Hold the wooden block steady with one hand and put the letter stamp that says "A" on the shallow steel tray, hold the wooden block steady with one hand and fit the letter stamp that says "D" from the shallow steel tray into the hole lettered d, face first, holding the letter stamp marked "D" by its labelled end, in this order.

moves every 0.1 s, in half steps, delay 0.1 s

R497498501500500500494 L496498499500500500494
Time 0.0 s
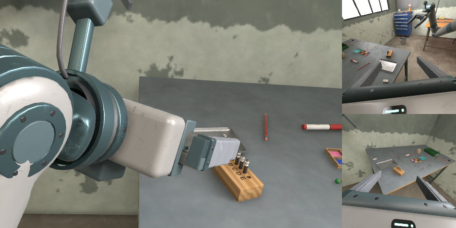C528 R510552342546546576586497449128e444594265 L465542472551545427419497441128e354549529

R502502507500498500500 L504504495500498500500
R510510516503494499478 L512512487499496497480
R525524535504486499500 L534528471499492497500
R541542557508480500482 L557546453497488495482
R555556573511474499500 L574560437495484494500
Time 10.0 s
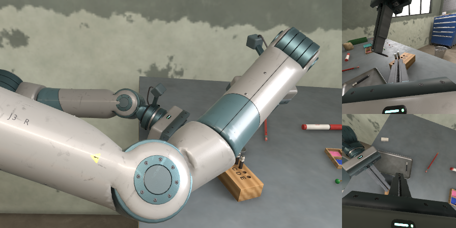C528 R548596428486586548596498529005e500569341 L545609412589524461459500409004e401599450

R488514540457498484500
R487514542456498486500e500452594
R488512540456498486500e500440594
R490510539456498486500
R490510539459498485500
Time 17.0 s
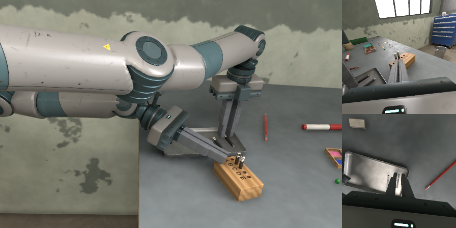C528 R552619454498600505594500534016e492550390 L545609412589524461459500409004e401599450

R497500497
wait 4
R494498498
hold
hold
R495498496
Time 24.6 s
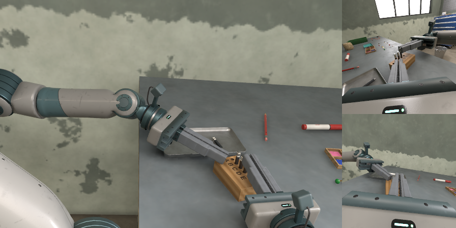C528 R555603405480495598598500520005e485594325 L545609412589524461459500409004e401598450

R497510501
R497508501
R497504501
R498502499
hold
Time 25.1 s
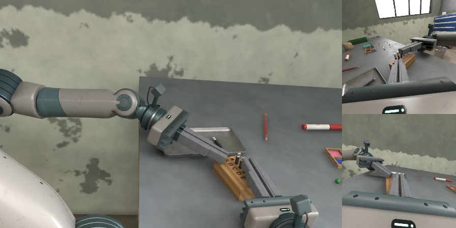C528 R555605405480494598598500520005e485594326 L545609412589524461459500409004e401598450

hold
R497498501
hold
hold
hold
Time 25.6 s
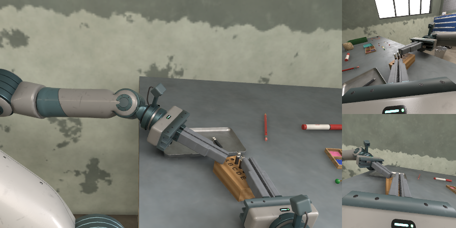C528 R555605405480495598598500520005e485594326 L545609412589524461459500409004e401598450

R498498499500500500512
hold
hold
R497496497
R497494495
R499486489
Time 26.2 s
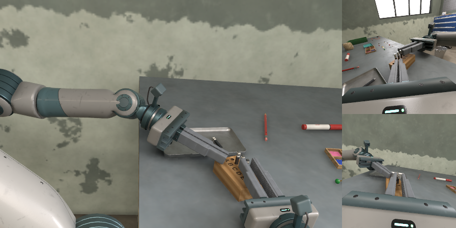C528 R555605404480495598598500520017e485593326 L545609412589524461459500409004e401598450

R501472484
R502446480 L495508503
R502416480 L495504503
R500400481 L490494505
R498400485 L483480507
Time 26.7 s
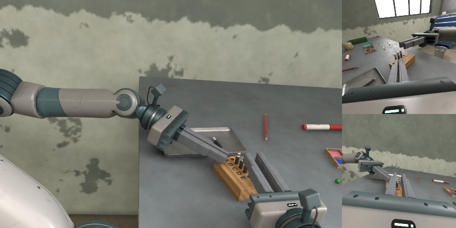C528 R556597401480495598598500520017e485593321 L545609412589524461459500409004e400599450

R498418487 L464464516
R496440492 L438452525
R495464494 L430456531
R496480499 L437464527
L459476517e476514522
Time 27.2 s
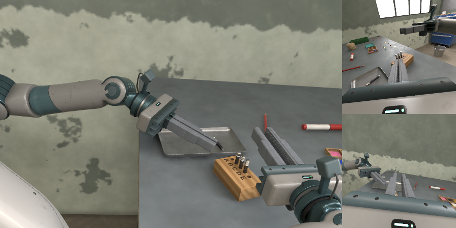C528 R556581398480495598598500520017e486590316 L536603416588526461460500409004e394604454

Le491504514
hold
hold
hold
hold
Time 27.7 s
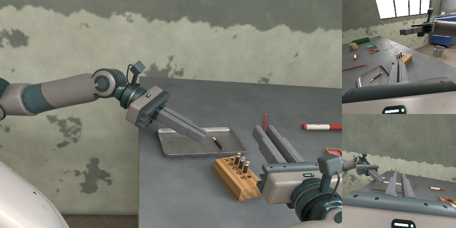C528 R556581398480495598598500520017e486590316 L531600418588526461459500409004e391607456

hold
hold
R496498501
hold
hold
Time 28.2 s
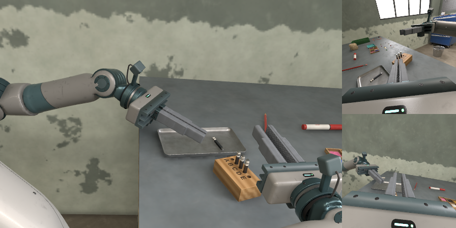C528 R556581398480495598598500520017e486590316 L531600418588526461459500409004e391607457

done
